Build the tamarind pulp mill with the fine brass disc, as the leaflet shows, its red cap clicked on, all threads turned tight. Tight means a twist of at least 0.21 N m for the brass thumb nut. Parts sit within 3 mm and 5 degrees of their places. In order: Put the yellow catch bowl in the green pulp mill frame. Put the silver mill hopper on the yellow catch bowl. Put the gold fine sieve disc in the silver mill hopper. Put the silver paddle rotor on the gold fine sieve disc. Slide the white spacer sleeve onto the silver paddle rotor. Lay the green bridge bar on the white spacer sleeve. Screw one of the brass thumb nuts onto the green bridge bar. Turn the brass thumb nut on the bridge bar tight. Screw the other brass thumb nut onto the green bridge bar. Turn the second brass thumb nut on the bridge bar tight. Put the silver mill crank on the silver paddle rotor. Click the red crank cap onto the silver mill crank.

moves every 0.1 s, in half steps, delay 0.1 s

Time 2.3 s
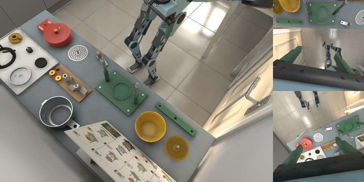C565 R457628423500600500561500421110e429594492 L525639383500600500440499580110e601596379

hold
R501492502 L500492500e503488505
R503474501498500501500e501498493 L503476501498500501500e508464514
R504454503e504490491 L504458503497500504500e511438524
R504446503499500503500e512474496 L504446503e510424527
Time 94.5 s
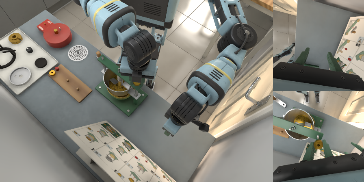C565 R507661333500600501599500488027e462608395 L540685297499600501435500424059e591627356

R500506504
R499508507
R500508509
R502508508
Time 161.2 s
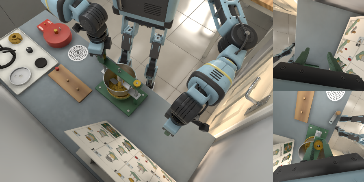C565 R472669367501600500521500598027e410599411 L540685297499600501435500424059e592627356

hold
R500498500500500500513
hold
hold
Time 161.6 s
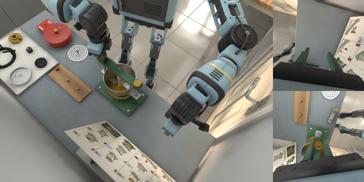C565 R472669367501600500527500596031e410598411 L540685297499600501435500424059e592627356

hold
R500500500502498499500
R500500500500480500500
R500500500500458500500
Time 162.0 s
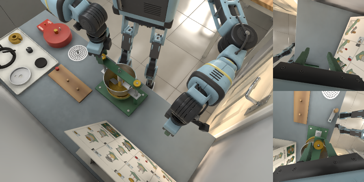C565 R472669366501600500525499597040e410598411 L540685297499600501435500424059e592627356

R501500502500432500500
R500500500498410501500
R500500500498400501500
R500500500500398500500e498506501
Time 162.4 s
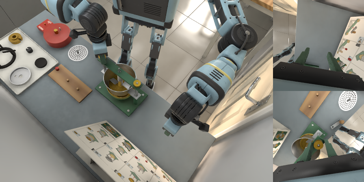C565 R472669366501600500469500595040e409600411 L540685297499600501435500424059e592627356

R500500500500398500500
R500500500498398501500
R500502500498398501500
R500500500500398500500
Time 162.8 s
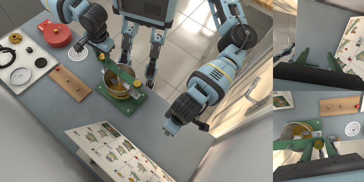C565 R472669367501600500411501546040e409602411 L540685297499600501435500424059e591627356

R500500500500398500500e498504501
R500500500499398498500
R500500500499398498500
R500500500498398501500
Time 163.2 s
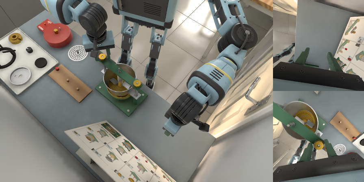C565 R472669367501600500405502470040e409604411 L540685297499600501435500424059e591627356

R500500500498398501500
R500500500500398500500
R500500500500398500500e500502500
R500500500498398501500
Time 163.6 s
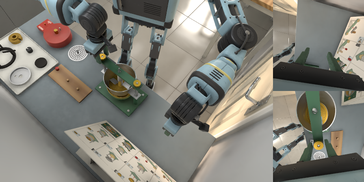C565 R472669367501600501453501412040e408606411 L540685297499600501435500424059e591627356

R500500500497396499500
R500500500500398500500
R500500500500398500500
R500500500500398500500
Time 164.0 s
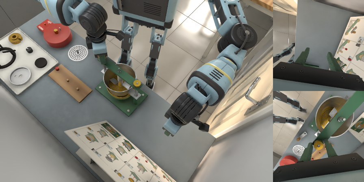C565 R472669367501600500529500404040e408607411 L540685297499600501435500424059e591627356

R500500500498398501500e500500500
R500500500498398501500
R500500500500398500500
R500500500500398500500
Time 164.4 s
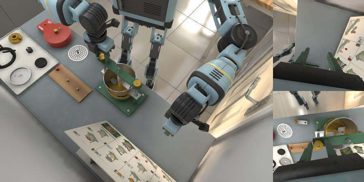C565 R472669367501600500588499453040e408608411 L540685297499600501435500424059e591627356

R500500500500398500500
R500500500500400500500
R500500500500414500500e500498500
R500500500498432501500
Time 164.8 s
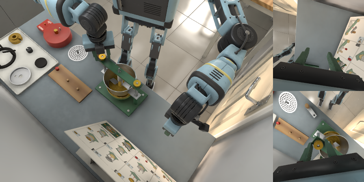C565 R472669367501600501597499526040e408610411 L540685297499600501435500424059e591627356

R500500500498460501500
R500502500500486500500
hold
hold
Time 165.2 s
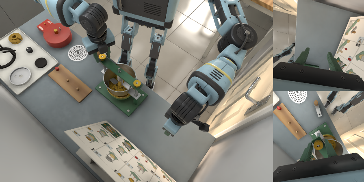C565 R472669367501600500587499549040e408610411 L540685297499600501435500424059e591627356

R500500500500500500460
hold
hold
hold
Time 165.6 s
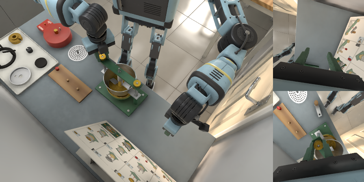C565 R471669366501600500587499549027e408610411 L540685297499600501435500424059e591627356

R500500500500502500500
R500500500500520500500
R500500500500544500500
R501500502500570500500
R501500502502590499500
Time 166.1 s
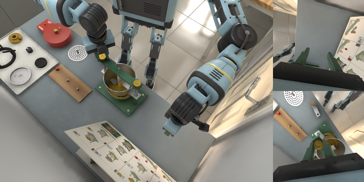C565 R471669366501600500594499534027e408610411 L540685297499600501435500424059e591627356

R501500502502600499500e500492500
R501500502502602499500
R501500502502602499500
R501500502502602499500
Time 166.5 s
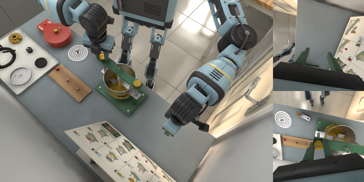C565 R471669366501600500593499463027e408608411 L540685297499600501435500424059e591627356

R503500501502602499500
R503500501502602499500e500490500
R503500501502602499500
R503500501502602499500
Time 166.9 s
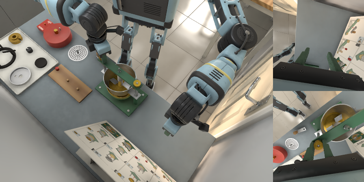C565 R471669367501600500540500409027e408607411 L540685297499600501435500424059e592627356

R503500501502602499500
R502500499502602499500
R502498499502602499500
R502498499502602499500e501490502
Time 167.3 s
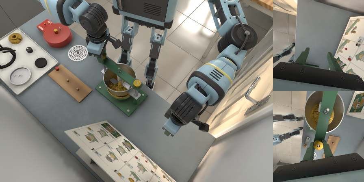C565 R471669367501600500465500406027e408607411 L540685297499600501435500424059e592627356

R502498499502602499500
R502498499502602499500
R502498499501602497500
R502498499501602497500e501488502
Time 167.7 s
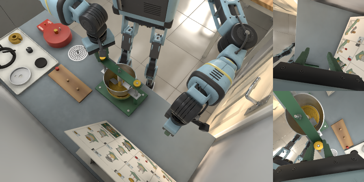C565 R471669367501600500409501458027e409605411 L540685297499600501435500424059e592627356

R502498499502604499500
R502498499502604499500
R502498499502602499500
R502498499500602500500
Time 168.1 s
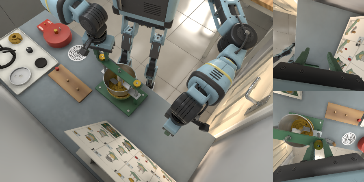C565 R471669367501600500406501535027e409603411 L540685297499600501435500424059e591627356

R500498500500602500500
R500498500502602499500e503486501
R500498500502602499500
R500498500502600499500
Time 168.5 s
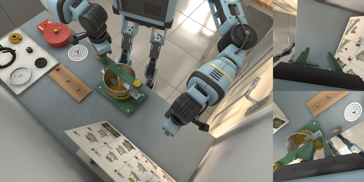C565 R472669367501600500457500590027e409601411 L540685297499600501435500424059e591627356

R500498500502586499500
R500498500502568499500
R500498500500540500500
R500498500500514500500
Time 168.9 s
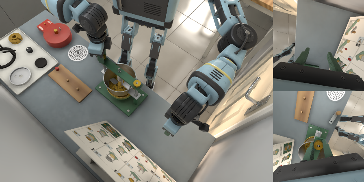C565 R472669367501600500521500598027e410599411 L540685297499600501435500424059e591627356

hold
hold
R500498500500500500513
hold
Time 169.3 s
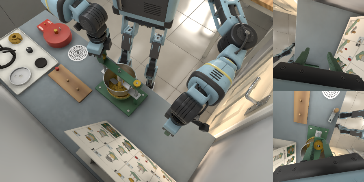C565 R472669367501600500527500596027e410599411 L540685297499600501435500424059e591627356

hold
hold
R500500500502490499500
R500500500500470500500
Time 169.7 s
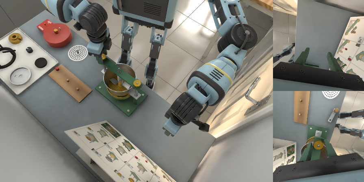C565 R472669367501600500527500596040e410599411 L540685297499600501435500424059e591627356

R500500500500444500500
R501500502500420500500
R500500500498404501500
R500500500498398501500e500504500
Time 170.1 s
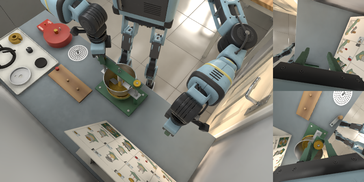C565 R472669367502600501487500599040e409601411 L540685297499600501435500424059e591627356

R500500500500398500500
R500500500500398500500
R500502500497398499500
R500500500497398499500
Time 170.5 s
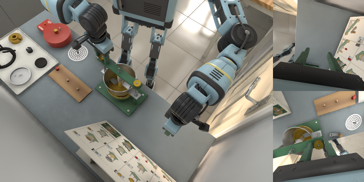C565 R472669367501600501421500562040e409603411 L540685297499600501435500424059e591627356

R500500500498398501500
R500500500498398501500e501502497
R500500500500398500500
R500500500500398500500
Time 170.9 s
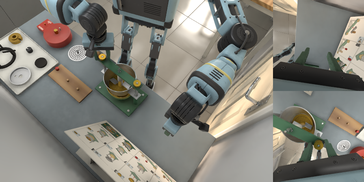C565 R471669367501600500401501488040e408604411 L540685297499600501435500424059e591627356

R500498500498398501500
R500500500498398501500
R500500500500398500500
R500500500500398500500e500502500
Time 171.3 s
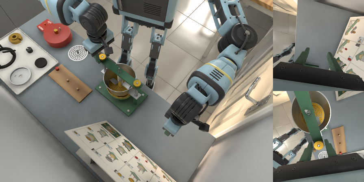C565 R472669367501600500438500422040e408606411 L540685297499600501435500424059e592627356

R500500500500398500500
R500500500500398500500
R500502500499398498500
R500500500499398498500
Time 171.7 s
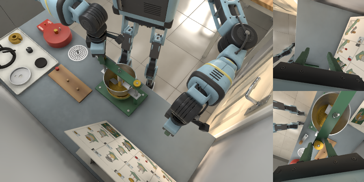C565 R472669367501600501510500401040e408607411 L540685297499600501435500424059e592627356

R500500500498398501500e500500500
R500500500498398501500
R500500500498398501500
R500500500500398500500
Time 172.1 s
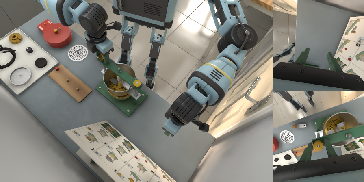C565 R472669367501600500577499437040e408608411 L540685297499600501435500424059e592627356

R500500500500398500500
R500500500500398500500
R500500500498404501500e500498500
R500500500498422501500
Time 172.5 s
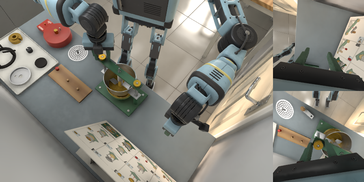C565 R472669367501600501600499509040e408610411 L540685297499600501435500424059e592627356

R500500500500448500500
R500502500500476500500
R500502500500494500500
hold
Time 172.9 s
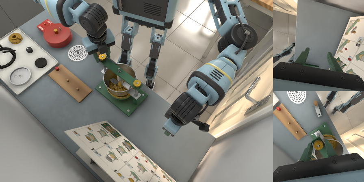C565 R472669367501600500587499549040e408610411 L540685297499600501435500424059e592627356

R500500500500500500500
R500500500500500500460
hold
hold
hold
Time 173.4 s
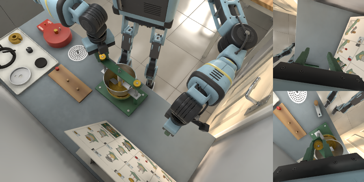C565 R471670367501600500587499549027e408610411 L540685297499600501435500424059e592627356

R500500500500508500500
R500500500500532500500
R500500500500558500500
R500500500502584499500
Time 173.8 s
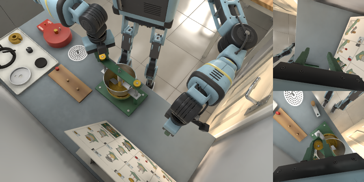C565 R471670367501600500594499534027e408610411 L540685297499600501435500424059e592627356

R500500500502600499500e500492500
R500500500502604499500
R500500500502606499500
R500498500502606499500
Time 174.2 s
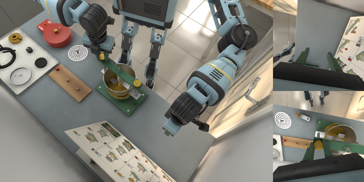C565 R471670367501600500592499461027e408609411 L540685297499600501435500424059e592627356

R502498499502606499500
R502498499502606499500e503490501
R502498499502606499500
R500498500500606500500
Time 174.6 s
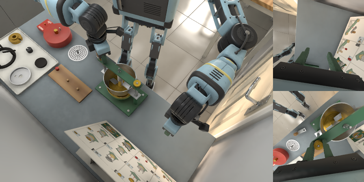C565 R471670367501600500535500406027e408608411 L540684297499600500435499424059e592627356

R500498500502606499500
R502498499502606499500
R502498499502606499500e502490499
R502498499502606499500
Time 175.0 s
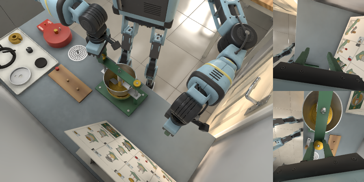C565 R471670367501600500457501410027e408607411 L540685297499600501435500424059e591627356

R502498499502606499500
R502498499502606499500
R502498499502606499500
R500498500502608499500e503488501
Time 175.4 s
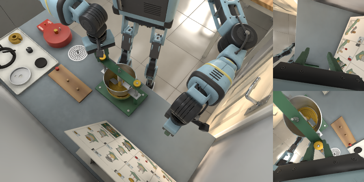C565 R471670367501600500405501469027e408605411 L540685297499600501435500424059e592627356

R500498500502608499500
R502498499502606499500
R502498499502606499500
R502498499502606499500
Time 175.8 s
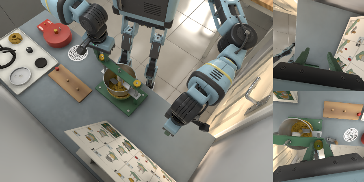C565 R471670367501600500412501548027e409604411 L540685297499600501435500424059e591627356

R500498500502606499500e501486502
R500498500502606499500
R502498499502598499500
R502498499502582499500
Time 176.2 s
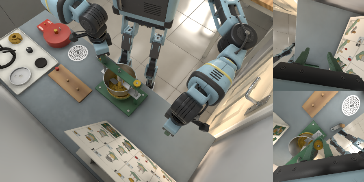C565 R471670367501600500473500596027e409601411 L540685297499600501435500424059e591627356

R502498499502564499500
R502498499500548500500
R502498499500534500500
R502498499500522500500
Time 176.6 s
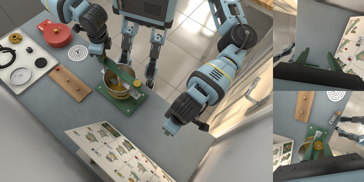C565 R471670367501600500517500599027e409600411 L540685297499600501435500424059e591627356

R502498499500514500500
hold
hold
R502498499500502500516
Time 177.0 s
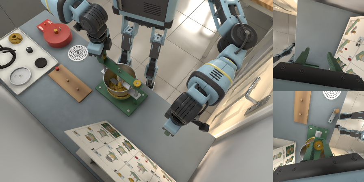C565 R471670367501600500525500597027e410600411 L540685297499600501435500424059e591627356

hold
hold
hold
R498500501
R498486501
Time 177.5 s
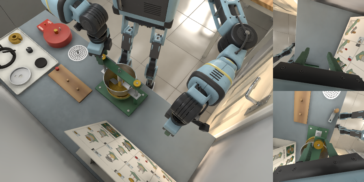C565 R472669366501600500525500597043e410600411 L540685297499600501435500424059e591627356

R499468503
R500462504500494500500
R497466506500486500500
R495474512501478502500
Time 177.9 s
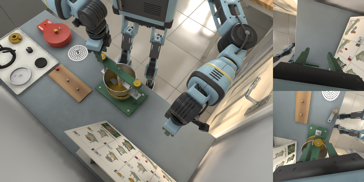C565 R471664367501600500524500597043e409597412 L540685297499600501435500424059e591627356

R493482517502470504500e495484507
R493488517500466504500
R493492517500464504500
R493494520499464503500
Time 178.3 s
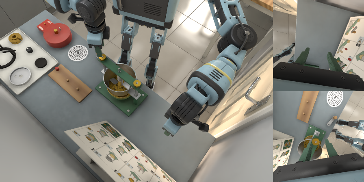C565 R470660370499600500503500600043e408594414 L540685297499600501435500424059e592628356

R492498518499466503500
R492498518500466504500
R493498517500464504500
R493498517497464504500
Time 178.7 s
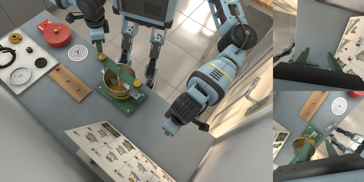C565 R468659374496600499476500597043e406594416 L540685297499600501435500424059e592627356

R494498519497464504500
R493498517499466503500
R494500514499468503500
R496502514499472503500
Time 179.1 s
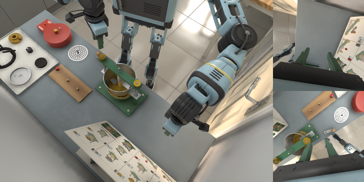C565 R467658378494600496450500587043e403594418 L540685297499600501435500424059e592627356

R495502512499478503500
R495506512496476502500
R494510514496470502500
R494518519497468504500e490502510
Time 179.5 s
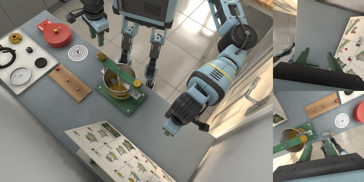C565 R466659381493600493434500575043e401595419 L540685297499600501435500424059e592627356

R494526519497466504500
R495532516496464502500
R495536516498464501500
R495536516498466501500
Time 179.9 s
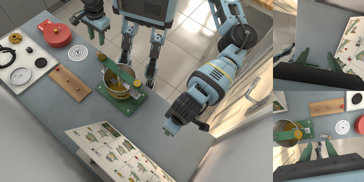C565 R465664385493599489416500555043e399597422 L540685297499600501435500424059e591627356

R494536519496466502500
R494536519496464500500
R495534516496464500500
R495536516496466500500e486516512
